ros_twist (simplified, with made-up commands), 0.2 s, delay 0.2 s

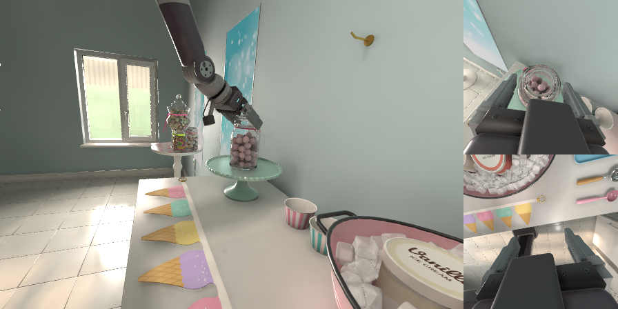R 389 -332 328, 0 0 -100, 0 -100 0, 94. L 612 395 253, 76 28 -58, 35 -94 1, 94. Camera 331 -220 314, 35 90 -25, 94 -35 7

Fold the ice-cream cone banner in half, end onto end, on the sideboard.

right_twist: {linear: {x: 0.000, y: 0.000, z: 0.000}, angular: {x: 0.00, y: 0.00, z: 0.00}}
right_gripper: {position: 0.094}
left_twist: {linear: {x: -0.148, y: -0.069, z: 0.103}, angular: {x: -0.05, y: 0.08, z: 0.00}}
left_gripper: {position: 0.094}
